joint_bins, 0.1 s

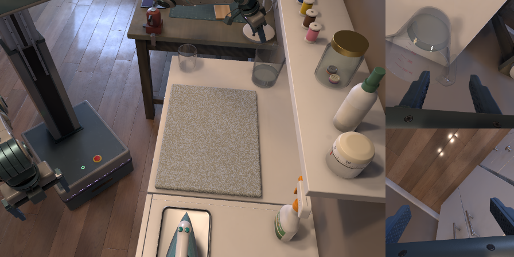R joints 48 0 68 0 -116 0, 725 -239 150, 0 0 -100, 0 100 0, 110. L joints 34 43 77 17 -98 55, 629 671 193, 20 40 -89, -94 34 -6, 54. Torso joints 862. Camera 1216 -183 929, -44 41 -80, 65 76 3

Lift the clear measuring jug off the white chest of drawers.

128 128 128 128 128 128 255 128 128 127 129 128 128 126 128
